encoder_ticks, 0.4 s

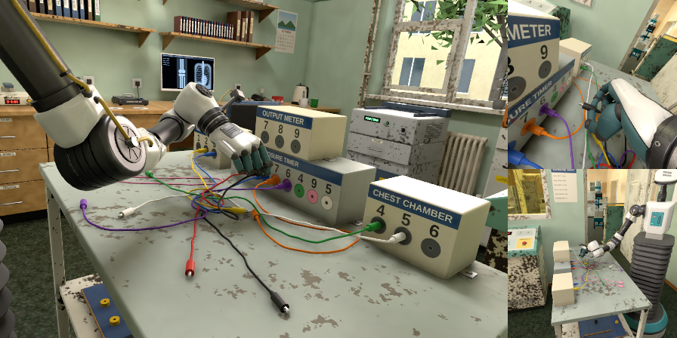R joints 14 25 83 -30 -112 126, 360 -548 883, 10 -42 -90, -73 -65 22, 1, tips 18 35 106, 19 57 108, 6 45 63, -10 43 56, -22 42 51. Torso joints 373. Base. Camera -369 -572 1109, 96 5 -27, 8 -99 8
2203,2331,2992,1712,773,3484,1,18,35,106,19,57,108,6,45,63,-10,43,56,-22,42,51,373,0,0,2048

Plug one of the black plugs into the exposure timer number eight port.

2201,2332,2992,1714,775,3485,1,21,58,91,24,35,91,6,45,63,-10,43,56,-21,42,51,373,0,0,2048
